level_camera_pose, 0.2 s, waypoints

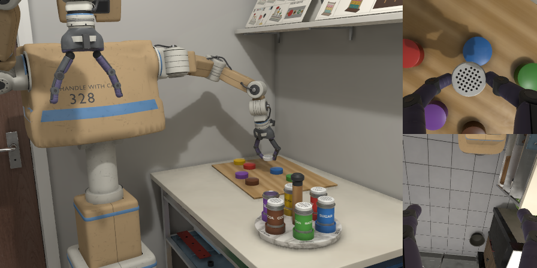R -265 100 962, 0 100 0, 88 0 48, 126, tips 0 -74 146, 0 74 147. L 265 479 1738, 19 95 24, 78 0 -62, 41, tips 0 28 146, 0 -30 146. Base. Camera 568, -1 21 98, 100 4 0
R434525490500600500588500548126t500500500i500500500 L566620685519595524578500438041t500500500i500500500 B500500500

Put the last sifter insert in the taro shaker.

L564618671519595523578500438026t500488497i500517495
